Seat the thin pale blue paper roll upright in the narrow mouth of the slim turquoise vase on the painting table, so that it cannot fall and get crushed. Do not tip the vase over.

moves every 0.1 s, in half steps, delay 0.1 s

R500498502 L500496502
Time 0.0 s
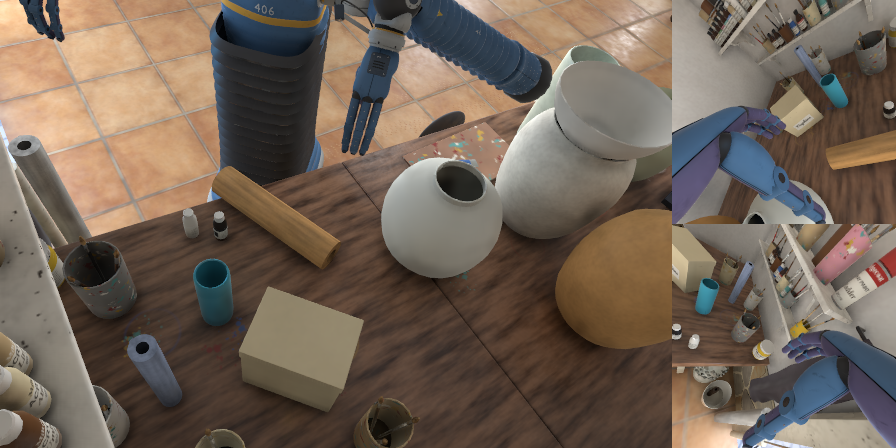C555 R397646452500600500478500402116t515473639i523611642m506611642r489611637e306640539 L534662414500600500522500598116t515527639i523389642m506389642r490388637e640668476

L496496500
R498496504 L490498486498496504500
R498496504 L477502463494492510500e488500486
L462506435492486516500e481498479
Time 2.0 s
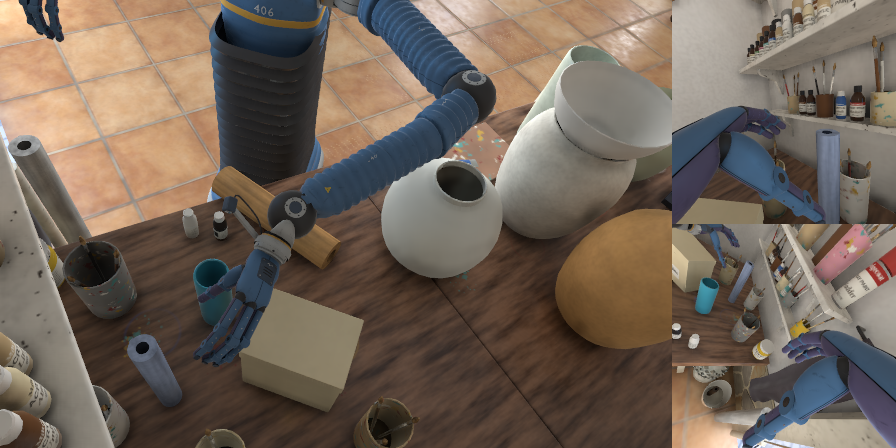C555 R396646452500600500478500402116t515473639i523611642m506611642r489611637e306640539 L471692318434560455483546587116t515527639i523389642m506389642r490388637e596661444

L482526490498510500500e468500487
L490510494498506500500e476498491
Le484504492
hold
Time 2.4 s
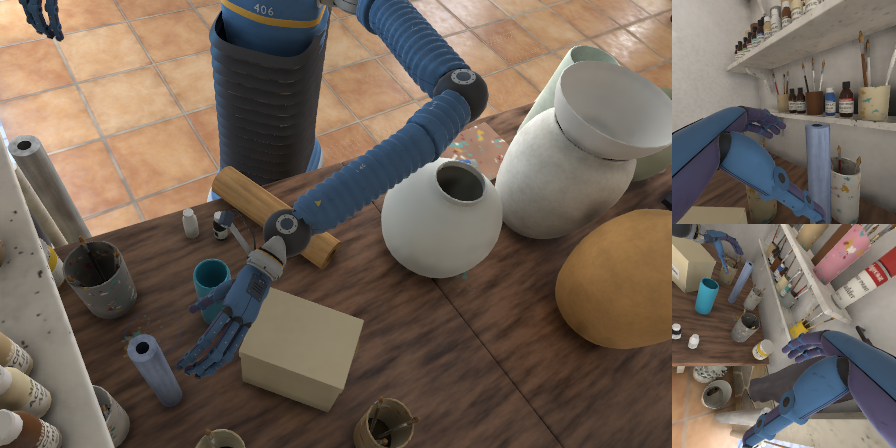C555 R396646452500600500478500402116t515473639i523611642m506611642r489611637e306640539 L467696316430559459488547587116t515527639i523389642m506389642r490388637e590660442

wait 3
L500496502
hold
L502494504
hold
L502494504
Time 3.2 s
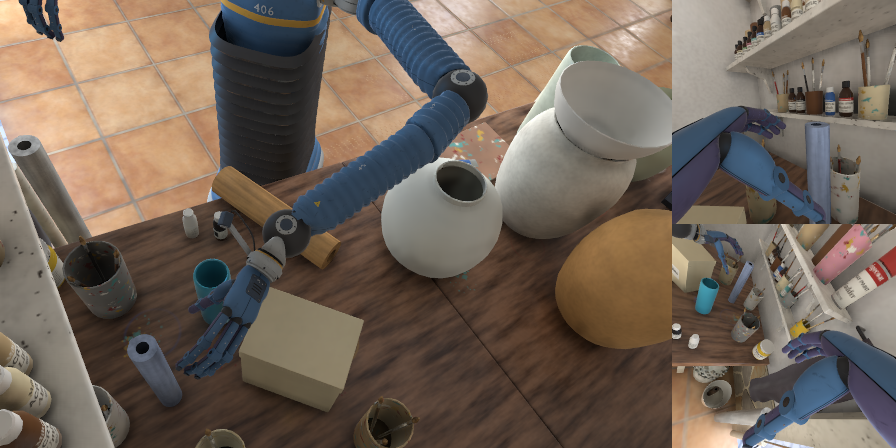C555 R396646452500600500478500402116t515473639i523611642m506611642r489611637e306640539 L467696316431559459488547587116t515527639i523389642m506389642r490388637e590660441

hold
hold
L500496500
L492498496t500497501i500504500m500504500r500504500
L482500492t500494502i500507500m500507500r500507500
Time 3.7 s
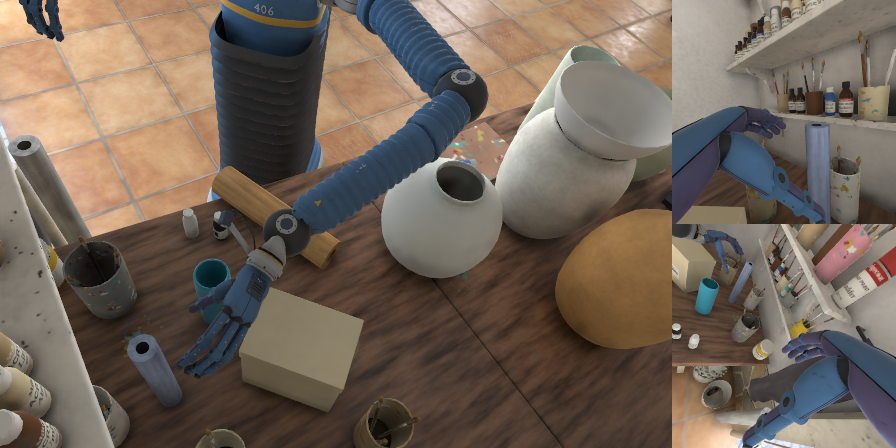C555 R396646452500600500478500402116t515473639i523611642m506611642r489611637e306640539 L467696316431559459488547587116t515527639i523389642m506389642r490389637e590660442

L476502491500502500500t500491502i500510500m500510500r500510500
L476502487t500490501i500510500m500510500r500510500
L476502487t500492503i500510500m500511500r500510500
L474502487t500491501i500510500m500511500r500510500
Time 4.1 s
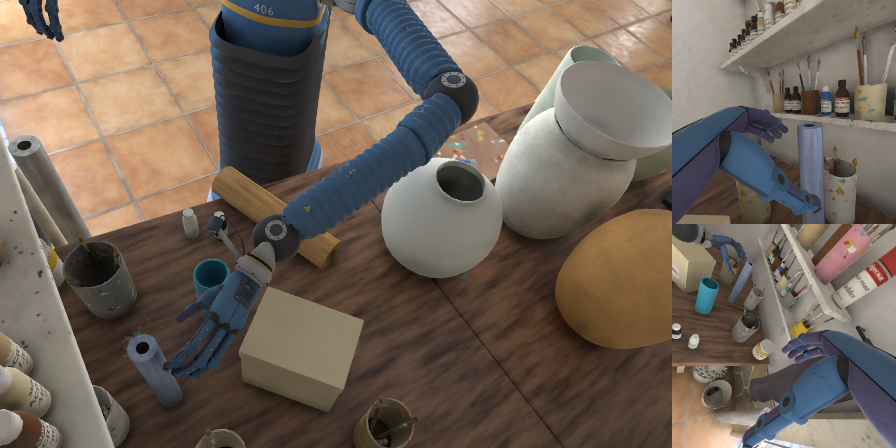C555 R396646452500600500478500402116t515473639i523611642m506611642r489611637e306640539 L461697313430559460489547588099t515515641i523402642m506402642r490401637e585661439

L474502487t500489500i500510500m500511500r500511500
L474500487t500492499i500511500m500510500r500511500
L476500487i500511500m500510500r500511500
L476500487t499496500i500511500m500510500r500510500
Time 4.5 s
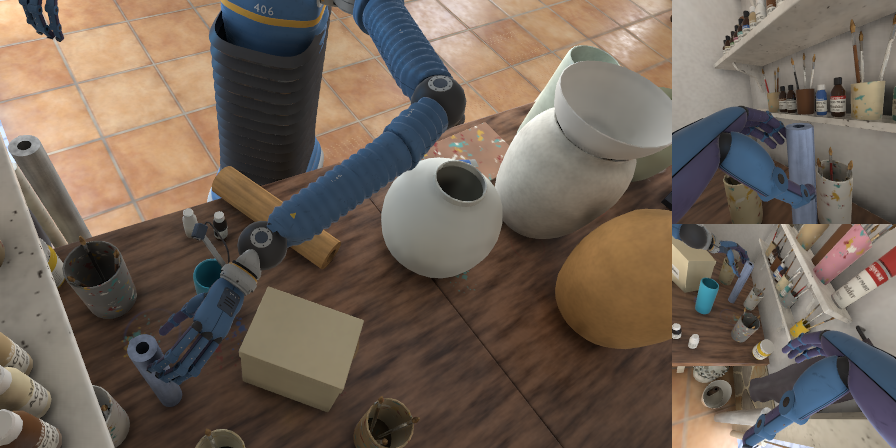C555 R396646452500600500478500402116t515473639i523611642m506611642r489611637e306640539 L456699310430559460489547588074t515505643i523416642m506416642r490415637e578662437

L476500489t500494498i500510500m500511500r500510500
L480500491t500492499i500510500m500511500r500510500
L488500496t500494501i500511500m500511500r500511500
Lt500492501i500511500m500510500r500511500
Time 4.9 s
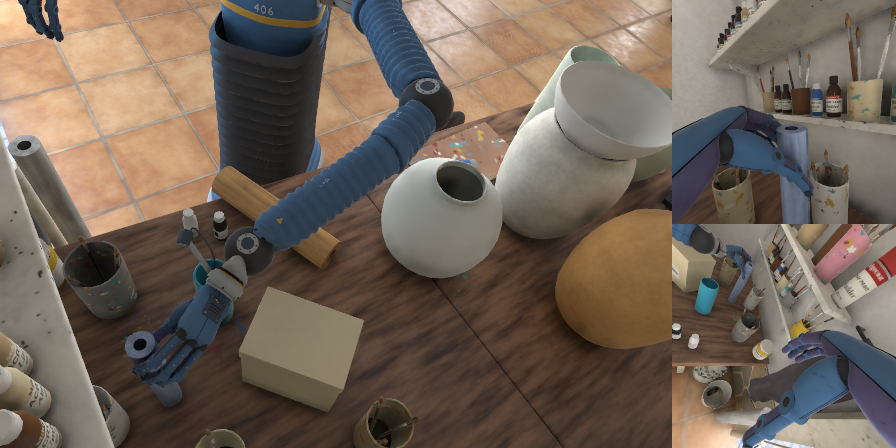C555 R396646452500600500478500402116t515473639i523611642m506611642r489611637e306640539 L450699307430559460489547588055t515499643i523429642m506430642r490429637e572663435

L502496502502500500500t500501500i500499500m500510500r500511500
Lt500497501i499503499m500500499r500504500
L502496502500500500500t500491502i499507498m500500499
Lt500483503i499510497m500500498
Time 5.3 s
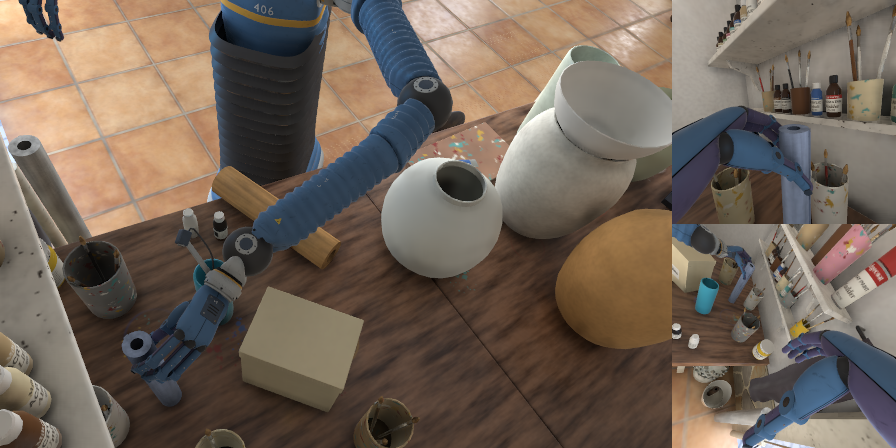C555 R396646452500600500478500402116t515473639i523611642m506611642r489611637e306640539 L450699307430560460489546588049t515498643i523431643m506436642r490439637e571662435

Lm500503498
Lt501486501i499512496m500506498r500501500
Li499512497
Lt501488501m500505499
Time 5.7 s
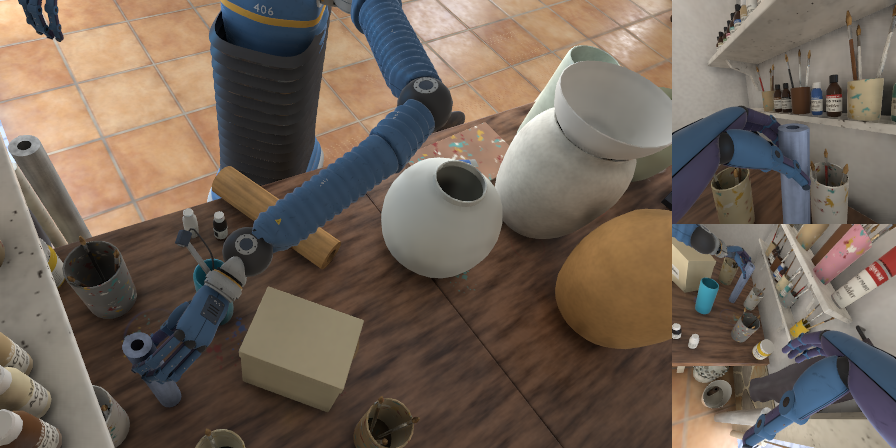C555 R396646452500600500478500402116t515473639i523611642m506611642r489611637e306640539 L450700307430560460489546588044t515493644i523432642m506436641r490439637e571663435

hold
L504496502
hold
hold
hold
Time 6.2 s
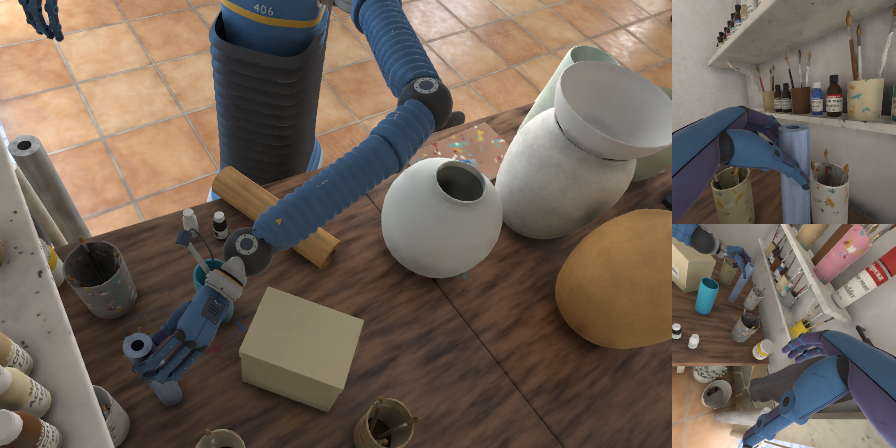C555 R396646452500600500478500402116t515473639i523611642m506611642r489611637e306640539 L451700307430559460489546588042t514492644i523433643m506437642r490439637e571663435

L502484502
L502470502e488478500
L502450502e484460500
L502434504e484450502
L502416504e484436504
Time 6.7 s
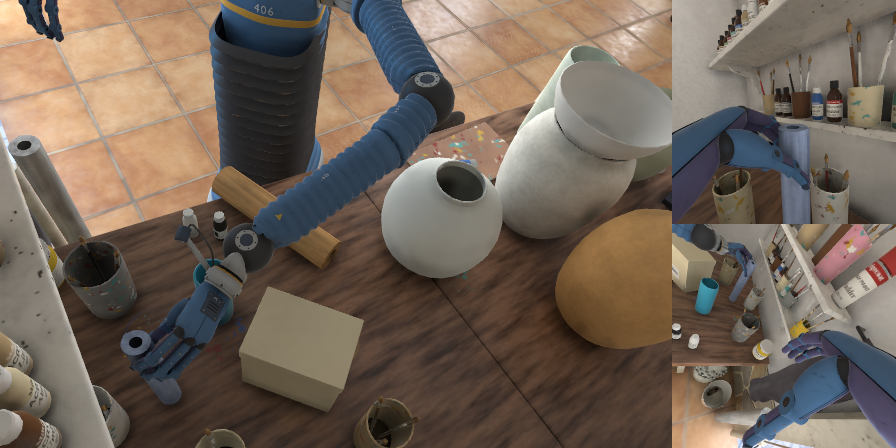C555 R396646452500600500478500402116t515473639i523611642m506611642r489611637e306640539 L451695307430559460489546588042t514492644i523433643m506437642r490439637e571658436

L504404504e480424511
L504396504t502489502e476416515
L506396506e473410519
L508392516e481408525
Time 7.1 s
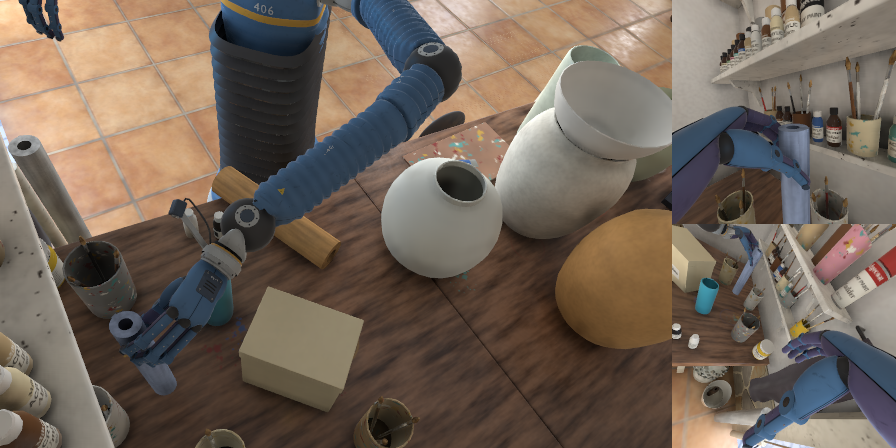C555 R396647452500600500478500402116t515473639i523611642m506611642r489611637e306640539 L451676307430559460489546588042t514492644i523433643m506437642r490439637e569642438

L513394530e495410532
L521408549e517424534
L528422565e539442535
L532446579e557460534
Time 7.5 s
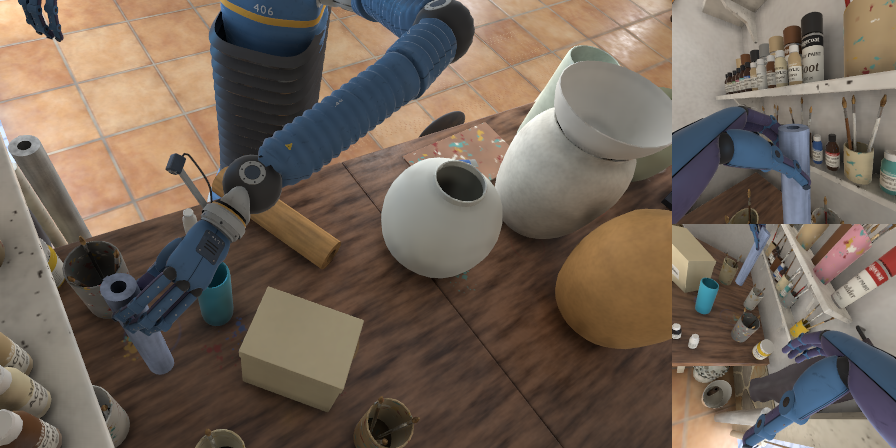C555 R396646452500600500478500402116t515473639i523611642m506611642r489611637e306640539 L453655313430559460489547588042t515492645i523433642m506437642r490439637e571623445

L534464583t502489501m500502499e563472534
L530478577e559486528
L526492567e549496521
L517496550e532498515
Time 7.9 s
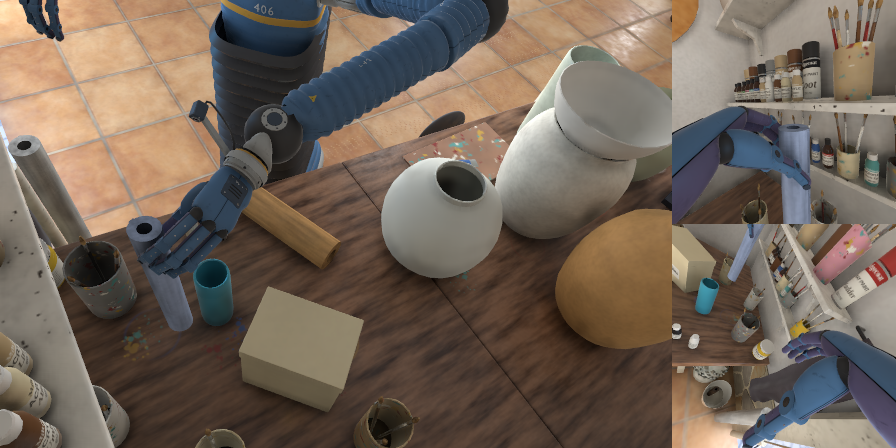C555 R396646452500600500478500402116t515473639i523611642m506611642r489611637e306640539 L460647331430559460489547588043t515493645i523433642m506437642r490439637e588617454

L513496536e520500509
L507498520e506502502
Le498502498
hold
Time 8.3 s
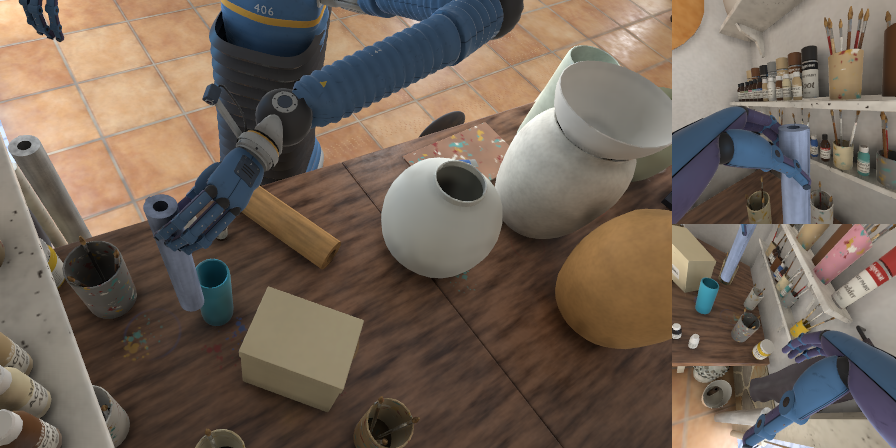C555 R396646452500600500478500402116t515473639i523611642m506611642r489611637e306640539 L462647337430559460489546588043t515493645i523433643m506437642r490439637e592617456

L502498502
hold
L506496508
L510496518500500502500
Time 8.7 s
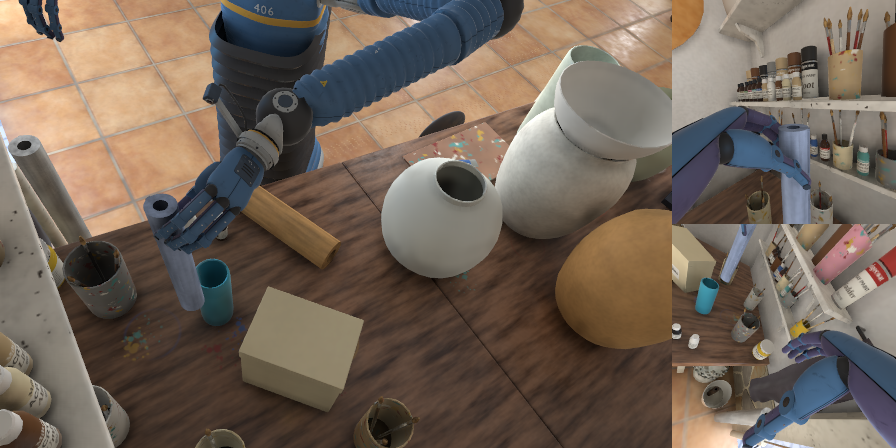C555 R396646452500600500478500402116t515473639i523611642m506611642r489611637e306640539 L462647337430559460489546588043t515493645i523433643m506437642r490439637e592617456

L517498532502500502500
L525500543502500502500e532506513
L527500551502500502500e536504517
L527500549502500504500e536506517
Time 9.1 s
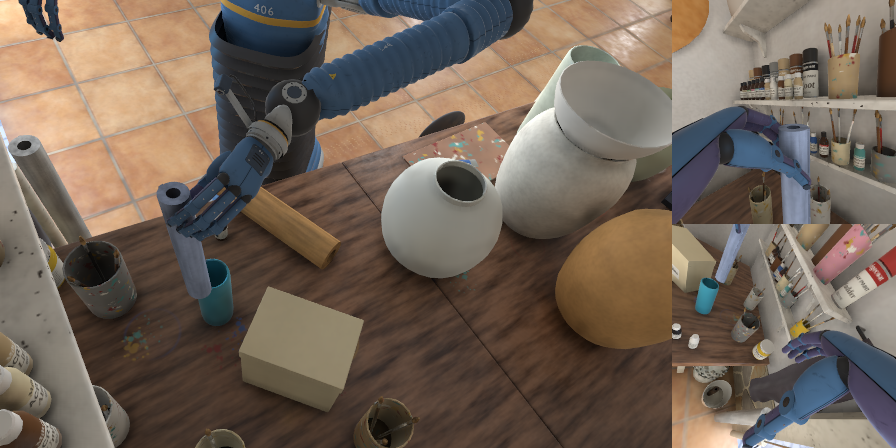C555 R396646452500600500478500402116t515473639i523611642m506611642r489611637e306640539 L466647344430559460488545588043t515493645i523433643m506437642r490439637e598617458

L521502541
L517506532502502502500
L511512522
L506518514
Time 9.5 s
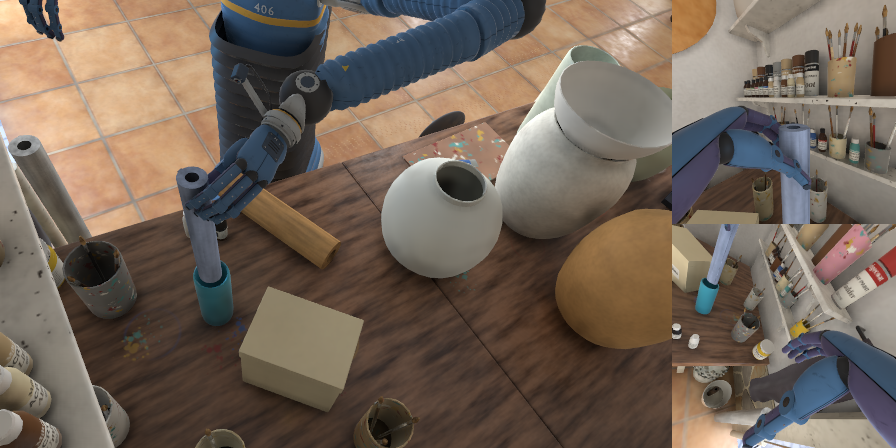C555 R396646452500600500478500402116t515473639i523611642m506611642r489611637e306640539 L469649352428558461488544589042t515493645i523433643m506437642r490439637e606619462

L502522508t501490501i499509497m500502500
L502524504
L502530502t501488501i499511497m500503500r500501500e498522488
L502538502m500504499r500502500e498526486
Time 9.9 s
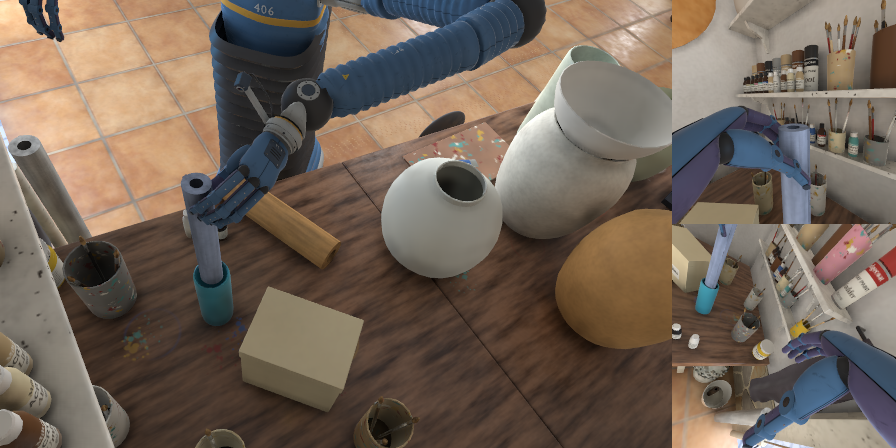C555 R396646452500600500478500402116t515473639i523611642m506611642r489611637e306640539 L470654353428558462488544589043t515493644i523433642m506437642r490439637e608623461

L500552502e499542480
L500568502e501556476
L500582502e501560476
L502586502e501566476
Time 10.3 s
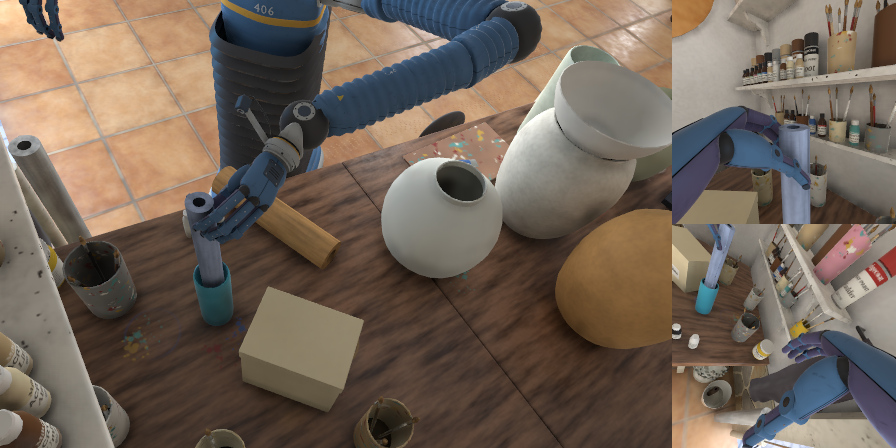C555 R396646452500600500478500402116t515473639i523611642m506611642r489611637e306640539 L470668353428558462488544589042t515492644i524433643m506437643r490441637e609630459

L502586502e501566478
L502586502e499570478
L500578502e497566480
L500564502e496550484
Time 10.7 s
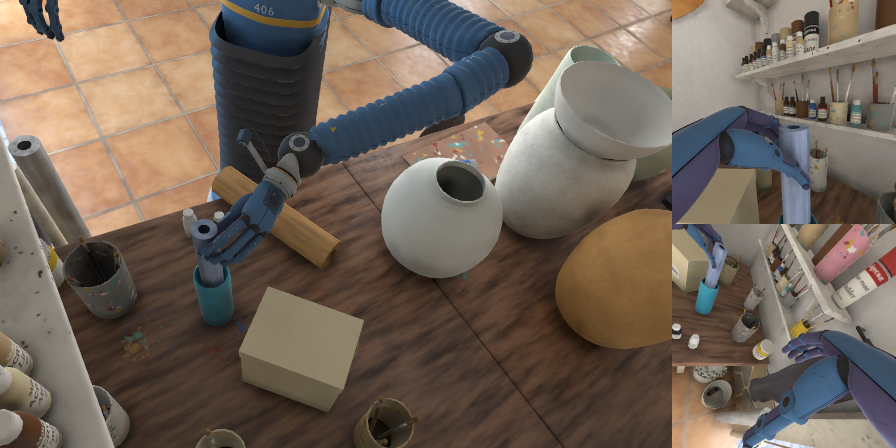C555 R396646452500600500478500402116t515473639i523611642m506611642r489611637e306640539 L470687352428558462488544589042t515492644i524433643m506437643r490441637e610643455

L500546502
L500532504
L500524504
L500514502
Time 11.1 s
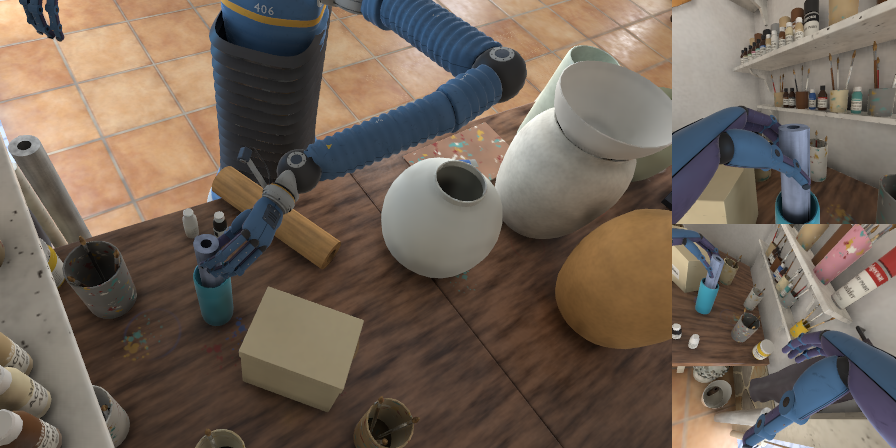C555 R396646452500600500478500402116t515473639i523611642m506611642r489611637e306640539 L470697353428558462488544589042t515492644i524433643m506437643r490441637e610652453

hold
L502500502
hold
hold
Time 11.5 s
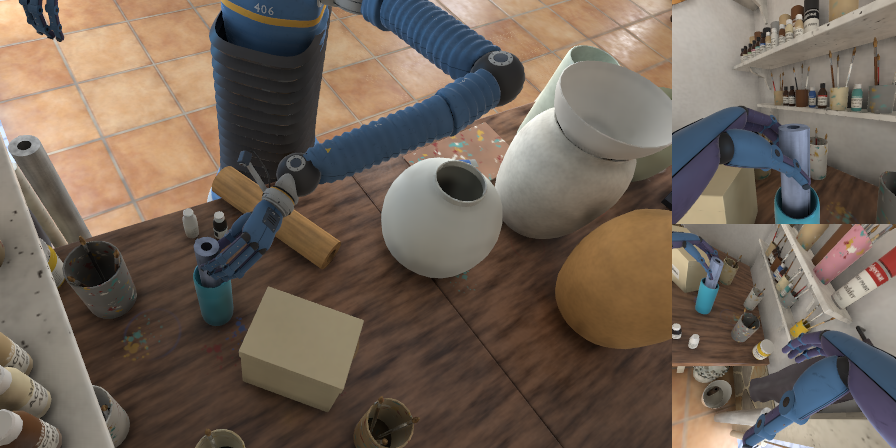C555 R396646452500600500478500402116t515473639i523611642m506611642r489611637e306640539 L470699353428558462488544589042t515492644i524433643m506437643r490441637e610654452

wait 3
L500496502
hold
hold
Lt502491501i498509498m500503499
L502496504t501497501i499503500m500501500
L504496504t500501500i501500500m500499500
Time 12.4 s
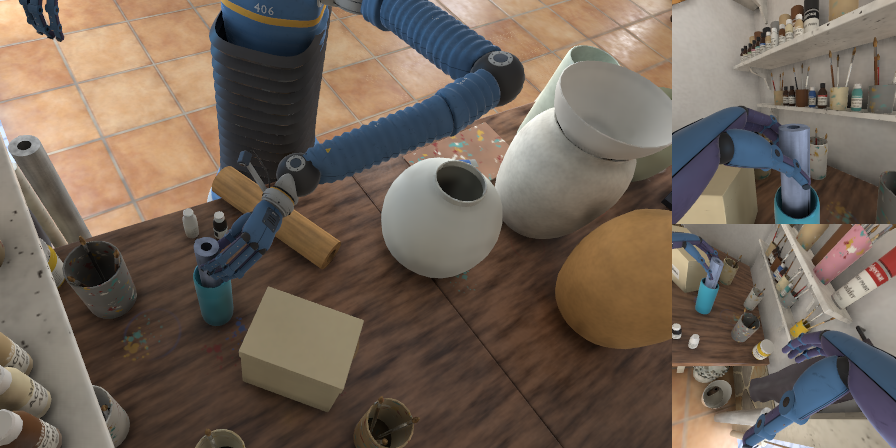C555 R396646452500600500478500402116t515473639i523611642m506611642r489611637e306640539 L470699353428558462488544589043t515492644i523433643m506437643r490441637e610654452

L506496504i501500500r500499500
L506496504i500499500m500499500r500498500
L504494504t500501500i499499499m500499500r500498500
L506494506t500502500i500497499m500497500r500496500
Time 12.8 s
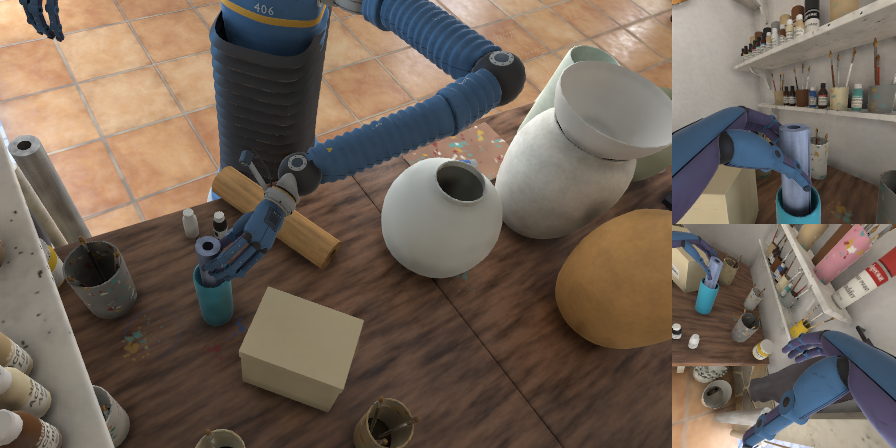C555 R396646452500600500478500402116t515473639i523611642m506611642r489611637e306640539 L471699353428558462488544589047t515495644i524431644m506435643r490440637e611654453

L512492510t500507499i500492499m500491499r500492500
L524486515t500510498i500487499m500486499r500486500
L537476521t500511498i499488500m500484500r500484500e527484521
L547458525t500510500i499489500m500486500r500482500
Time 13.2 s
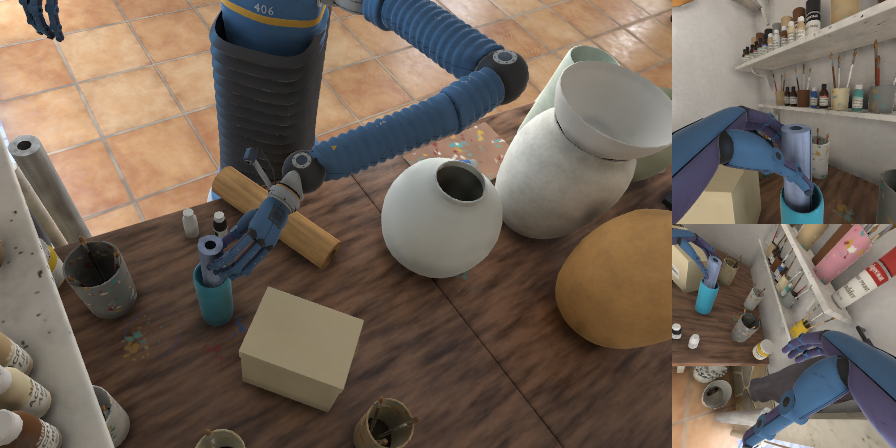C555 R396646452500600500478500402116t515473639i523611642m506611642r489611637e306640539 L473697355428558462488544589062t515501643i524422642m506426642r490431638e614654455

L551440529t500509500i500491500m500488500r500485500
L545426525t500510499i500490500m500489500r500485500
L535418521t500513497i500490500m500489500r500487500e523454531
L528416517t500511497i500490500m500489500r500488500e515444530
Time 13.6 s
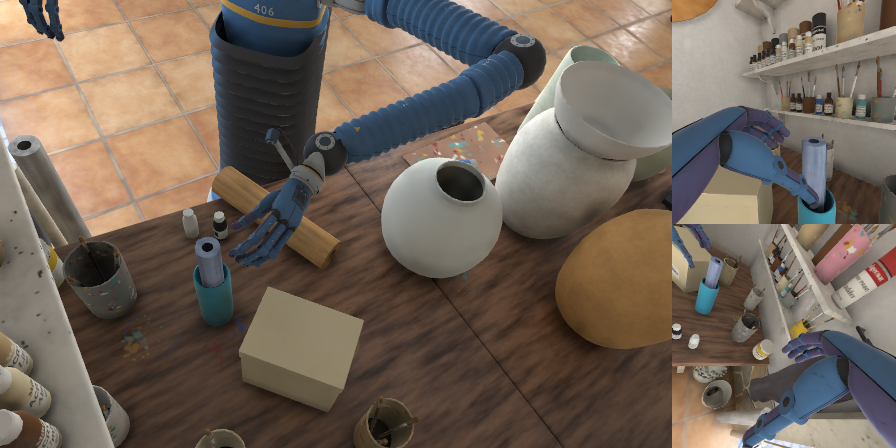C555 R396646452500600500478500402116t515473639i523611642m506611642r489611637e306640539 L483686359428558461488544589091t515514642i523408642m506408642r490409638e623648463

L526420517t500509497i500490500m500489500r500489500
L522438513i500490500m500490500r500489500
L514456510i500491500m500492500r500491500
L506476506
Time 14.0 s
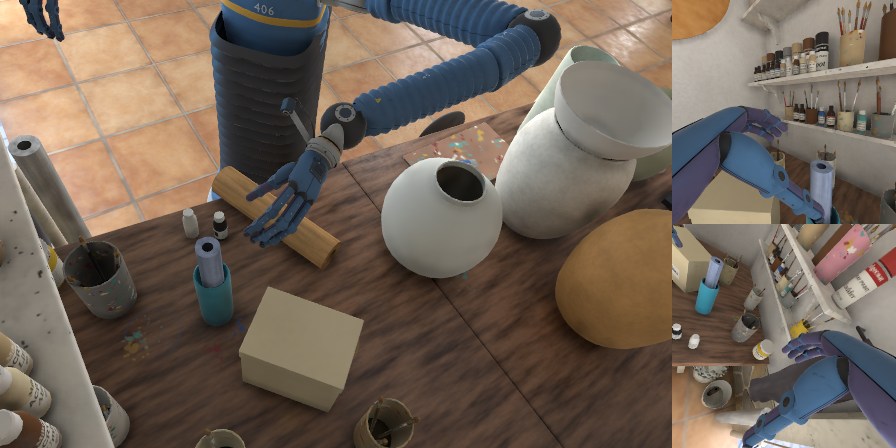C555 R396646452500600500478500402116t515473639i523611642m506611642r489611637e306640539 L489671363428558462488544589116t515526639i523394643m506394643r490393638e627638470

hold
L500496502
hold
hold
hold
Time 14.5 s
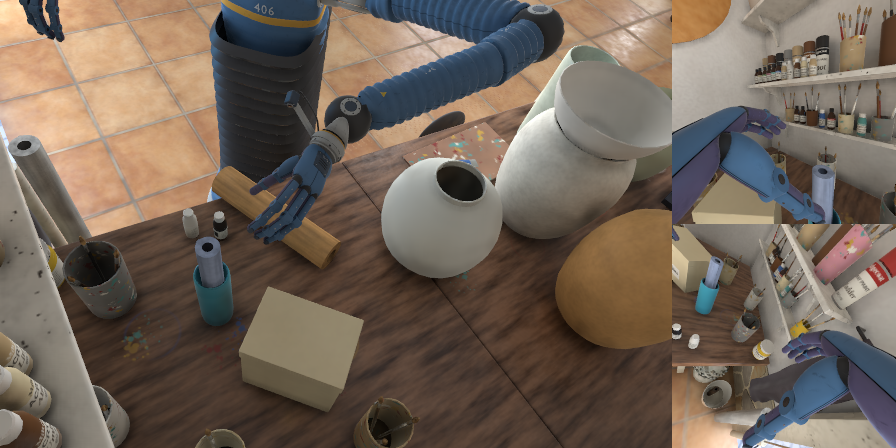C555 R397646452500600500478500402116t515473639i523611642m506611642r489611637e306640539 L490669363428558462488544589116t515527639i523389642m507389642r489388638e628637471

hold
hold
hold
L498496504
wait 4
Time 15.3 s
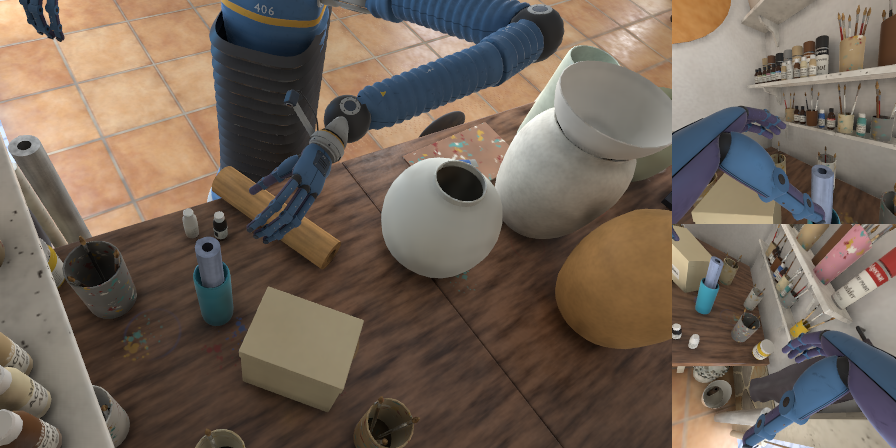C555 R396646452500600500478500402116t515473639i523611642m506611642r489611637e306640539 L489669363428558462488544589116t515527639i523389642m507389642r489388638e628637471

hold
hold
L500496502
hold
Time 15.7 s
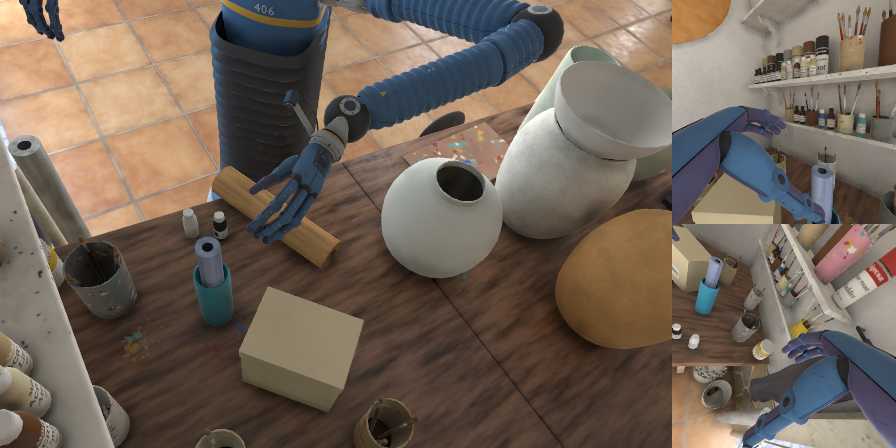C555 R396646452500600500478500402116t515473639i523611642m506611642r489611637e306640539 L489669363428558462488544589116t515527639i523389642m507389642r489388638e628637471

hold
